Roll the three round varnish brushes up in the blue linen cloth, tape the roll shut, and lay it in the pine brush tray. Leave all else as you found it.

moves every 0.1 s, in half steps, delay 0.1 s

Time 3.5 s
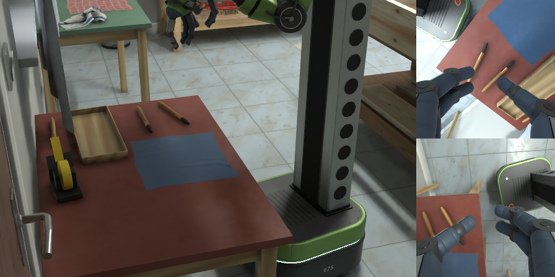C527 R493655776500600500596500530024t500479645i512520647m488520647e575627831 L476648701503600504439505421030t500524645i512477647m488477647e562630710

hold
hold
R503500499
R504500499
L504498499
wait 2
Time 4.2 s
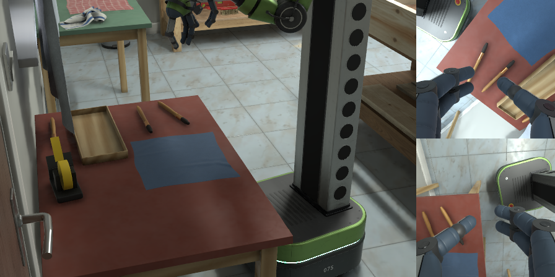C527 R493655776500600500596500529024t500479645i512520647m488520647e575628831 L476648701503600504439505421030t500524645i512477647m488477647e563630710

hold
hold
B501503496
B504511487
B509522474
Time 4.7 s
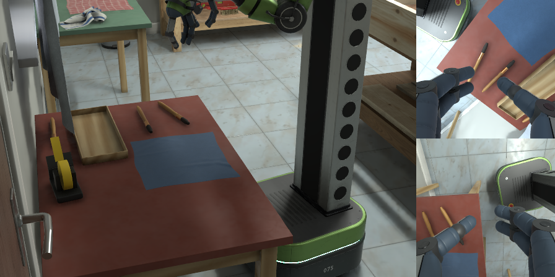C527 R493656777500600500596500528024t500479645i512520647m488520647e576628829 L475648702503600504438505421030t500524645i512477647m488477647e562630709

B514532461
B518541450
B522549440
B525555433
B527559428
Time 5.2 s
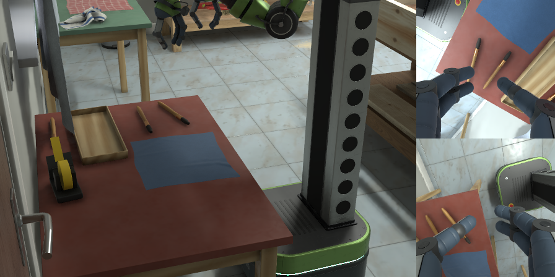C527 R497655769500600500600500509024t500479645i512520647m488520647e588628805 L465648699503600503424505435030t500524645i512477647m488477647e551630690

B528560425
B529560425
B528558428
B525554433
B522548439
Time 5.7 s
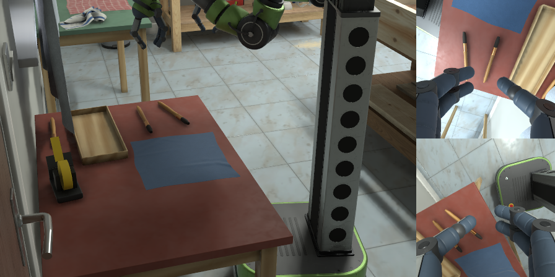C527 R498655758500600500598500482024t500479645i512520647m488520647e596628769 L449648699504600502410505457030t500524645i512477647m488477647e530630668

B518541449
L504498506 B514533460
B509522473
B505511486
hold
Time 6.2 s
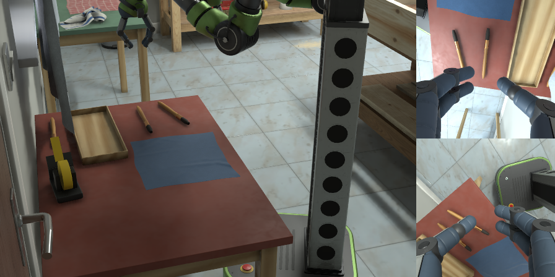C527 R498655753500600501595500469024t500479645i512520647m488520647e597627751 L441649701505600502405505470030t500524645i512477647m488477647e518630660

hold
hold
hold
hold
hold
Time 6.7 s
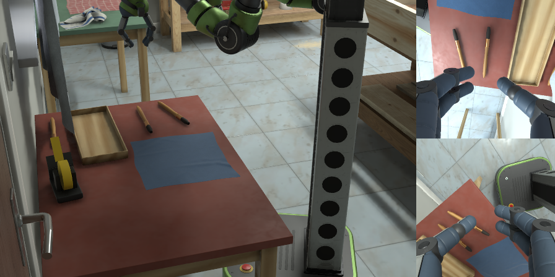C527 R499655754500600500595500469024t500479645i512520647m488520647e597628752 L442648702505600502405505470030t500524645i512477647m488477647e518630660

R501502496 L501502496
R503510499e500512500 L504510499e500512500
R504524499e500526500 L504524501e500526500
R504540501e498542499 L504538501e499542502
R503552499e500550500 L501552498e500550500
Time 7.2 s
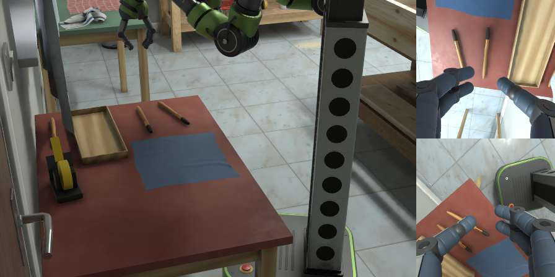C527 R499659754500600500595500469024t500479645i512520647m488520647e597631752 L442652702505600502405505470030t500524645i512477647m488477647e518633660

R501564498e504552499 L501564498e503556497
R501562498e502554501 L501564498e503556497
R503558499e502554501 L503558499e503556499
R503554499e500554500 L503554499e500554500
R503554499e500554500 L503552499e500554500
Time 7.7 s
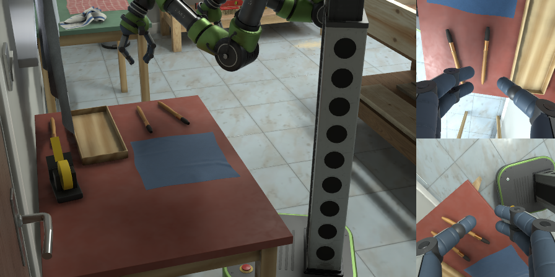C527 R498671754500600500595500469024t500479645i512520647m488520647e598642752 L442665702505600502405505470030t500524645i512477647m488477647e518644659

R501554498e500554500 L503554499e500554500
R501552498e498554499 L503552499e500554500
R501552498e498554499 L501552498e500554500
R503552499e500554500 L501552498e500554500
R503552499e500554500 L501552498e500554500
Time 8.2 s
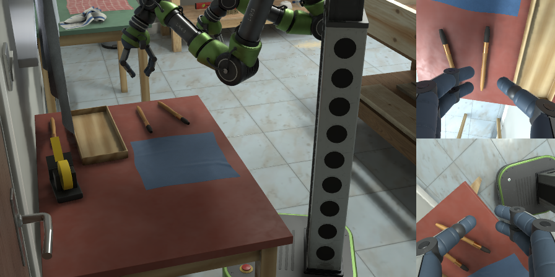C527 R498683754500600500595500469024t500479645i512520647m488520647e598653752 L442676702505600502405505470030t500524645i512477647m488477647e518656659

R502552501e498554499 L503550499e499554502
R502552501e498554499 L503550499e499554502
R501552498e498556499 L503552499e500554500
R501552498e498556499 L503554499e500554500
R501550498e498556499 L503550499e499554502
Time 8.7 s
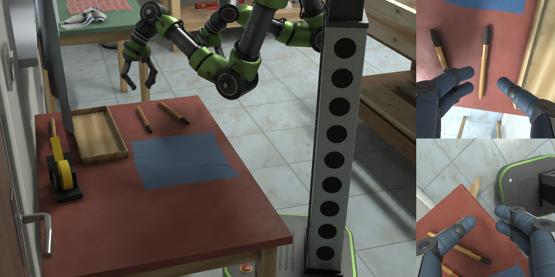C527 R498694754500600500595500469024t500479645i512520647m488520647e598664752 L442687702505600502405505470030t500524645i512477647m488477647e518667659

R503542499e496556501 L503542499e497552503
R503530499e496546501 L500530500e494542504
L500516500
hold
hold
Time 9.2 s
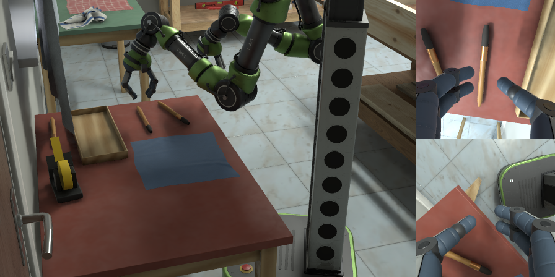C527 R498700754500600500595500469024t500479645i512520647m488520647e597672752 L442693702505600502405505469030t500524645i512477647m488477647e518674660

hold
L502512505
L502526511
L502550524
L502570535
L503582533
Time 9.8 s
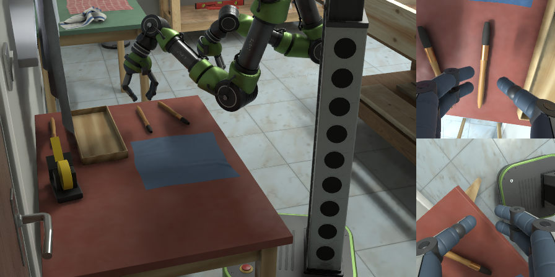C527 R499700754500600500595500469024t500479645i512520647m488520647e597672752 L442698704505600501405505470030t500524645i512477647m488477647e519674660

L503582527500498500500
L503570516
L502556507
L502538501
L503524499
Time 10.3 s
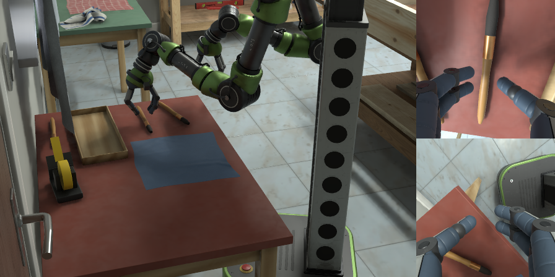C527 R498700754500600500595500469024t500479645i512520647m488520647e597672752 L442713709505600501405505469030t500524645i512477647m488477647e520675660

hold
hold
hold
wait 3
L501502498
L501504498
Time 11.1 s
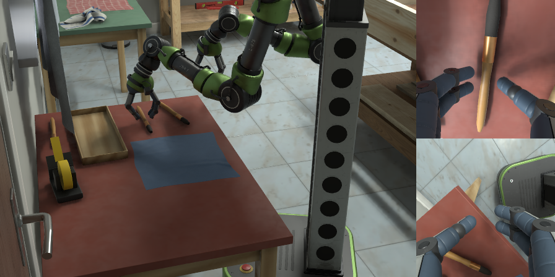C527 R499700754500600500595500469024t500479645i512520647m488520647e597672752 L442715709505600501405505469030t500524645i512477647m488477647e521675659

L503506499
L502506501
L502506501
hold
L503504499
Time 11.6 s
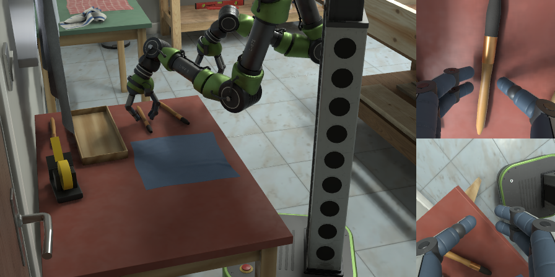C527 R499700754500600500595500469024t500479645i512520647m488520647e597672752 L442716709505600501405505469030t500524645i512477647m488477647e521675659

L503506499
hold
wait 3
L501500498
L501502498
L501504498
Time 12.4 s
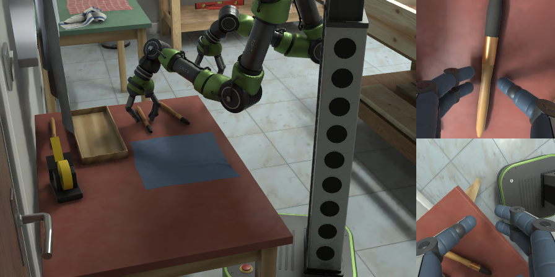C527 R499700754500600500595500469024t500479645i512520647m488520647e597672752 L442717709505600501405505469030t500524645i512477647m488477647e521675659

L503504499
L503504499
L503506499
hold
L503504499
hold
